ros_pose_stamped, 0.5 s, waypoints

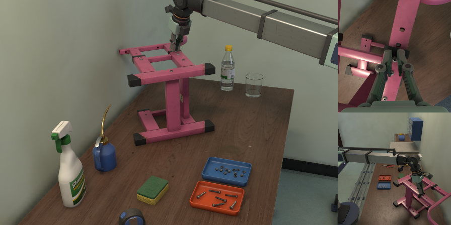R 913 -367 293, 28 -23 -93, -60 -80 1, 10. Camera 377 1066 829, 33 -82 -48, -93 -35 -3
pose: {position: {x: 0.9133, y: -0.3673, z: 0.2935}, orientation: {x: 0.933, y: -0.310, z: 0.173, w: 0.064}}
gripper: {position: 0.0098}

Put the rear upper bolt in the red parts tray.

pose: {position: {x: 0.9143, y: -0.3672, z: 0.3430}, orientation: {x: 0.933, y: -0.310, z: 0.173, w: 0.065}}
gripper: {position: 0.0074}
